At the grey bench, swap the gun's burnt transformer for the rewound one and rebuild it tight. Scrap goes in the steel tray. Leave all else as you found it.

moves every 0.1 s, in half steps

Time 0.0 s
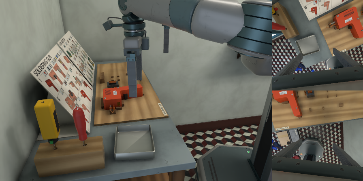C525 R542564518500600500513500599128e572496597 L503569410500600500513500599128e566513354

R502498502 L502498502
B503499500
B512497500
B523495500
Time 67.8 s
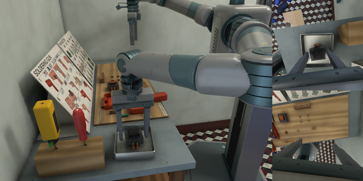C525 R500564567500600500513500599128e551503634 L500609393499600500401499484076e566533340

L502486502
L504470504
L499444522
L492424548
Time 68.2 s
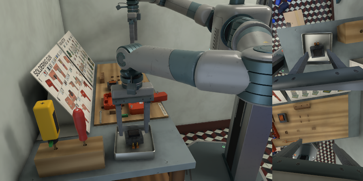C525 R500564566500600500513500599128e551503634 L499603395499600500401499484076e566533340

L480428585
L471450621
L465474645e375472574
L463490654
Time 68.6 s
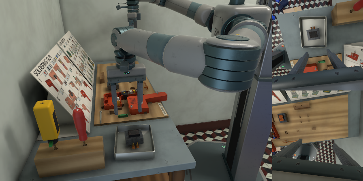C525 R500564567500600500513500599128e551503634 L494595417499600500401499484076e550529348

L463494656
L463496656
L465498657
L463498656e392490621
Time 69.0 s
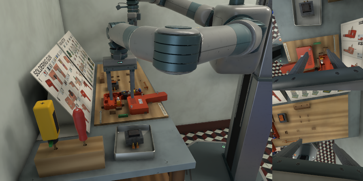C525 R500564567500600500513500599128e551503634 L486595444500600499401499484076e528526366

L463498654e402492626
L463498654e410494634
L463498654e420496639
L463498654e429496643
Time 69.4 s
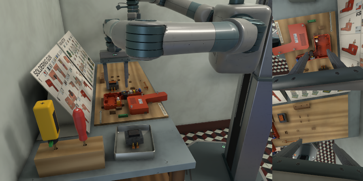C525 R500564567500600500513500599128e551503634 L479595472500600499401500484076e511524390

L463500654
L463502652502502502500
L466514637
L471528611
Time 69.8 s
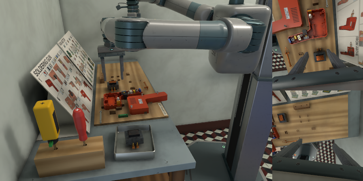C525 R500564567500600500513500599128e551503634 L472596498500600499401500485076e501524415

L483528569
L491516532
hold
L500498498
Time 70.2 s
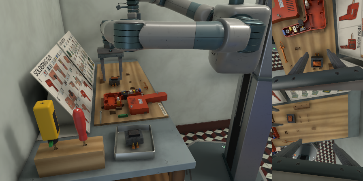C525 R500564567500600500513500599128e551503634 L471600505499600500401499485076e499527425

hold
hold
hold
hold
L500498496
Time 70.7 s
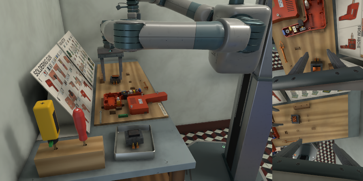C525 R500564567500600500513500599128e552503634 L470599505499600500401499485076e500527424

hold
hold
hold
L506498544500508500500
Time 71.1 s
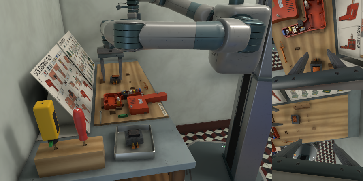C525 R500564567500600500513500599128e551503634 L470599505499600500401499485076e500527424

L508500590500516498500
L511504621500520498500
L509512615500520498500
L509522576500514500500
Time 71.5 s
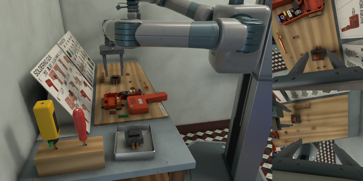C525 R500564567500600500513500599128e551503634 L471601524501600499400501497076e498528441

L504532534
L502534504
L502530496
L502518498
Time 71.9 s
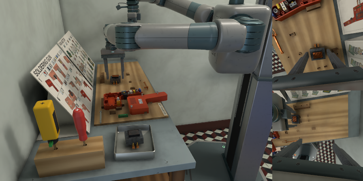C525 R500564567500600500513500599128e551503634 L472607526501600500400501498076e498532446

L502508500
L502502500
hold
L502498496500500500474
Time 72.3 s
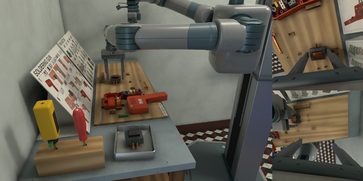C525 R500564567500600500513500599128e552503634 L472608527501600500400501498073e498533446

hold
L502498498
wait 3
L502486498
L502470494
L501432478500496500500
